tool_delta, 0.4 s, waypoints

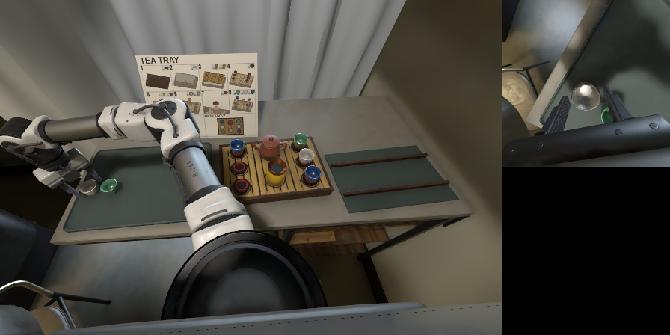R -527 558 326, 0 100 0, 62 1 79, 60. Base. Camera 606, 0 82 58, 100 0 0

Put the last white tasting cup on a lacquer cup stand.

R500500508500500500483 B500500500
